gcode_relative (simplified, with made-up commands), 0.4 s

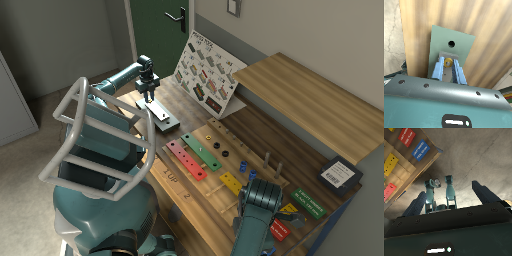R 375 -181 337, 0 0 -100, 0 -100 0, 110. L 153 724 65, 0 0 -100, 88 47 0, 21. Base. Camera 194 -481 1055, 10 70 -71, 99 -14 0

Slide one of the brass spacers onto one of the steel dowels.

T2 G91 G1 X0.1 Y0.5 Z-8.4 A0.0 B0.0 C0.0 S9.7
